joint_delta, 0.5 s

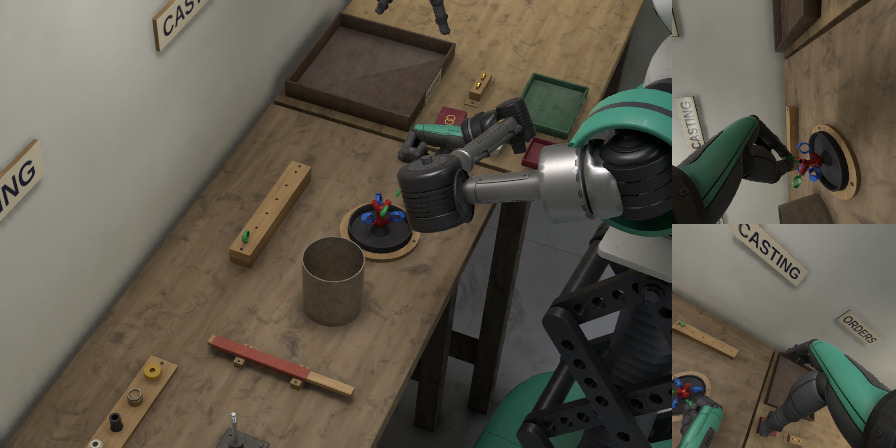R joints 94 35 -75 109 -119 93 -111, 494 -54 1167, 0 0 -100, 100 0 0, 96, tips 15 -12 123, 21 106 124, 4 106 125, -13 107 122, -28 104 102. L joints 68 15 -104 103 9 -106 56, 437 43 906, 28 70 -66, -94 35 -4, 0, tips 15 -40 124, 17 -50 125, 6 -44 64, -10 -42 57, -22 -41 52. Torso joints 336. Camera -174 1348 2227, 35 -61 -71, -86 -51 2

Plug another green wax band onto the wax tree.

L500523492513481528511500t501492497i501507498m500500500r500501501l500500500
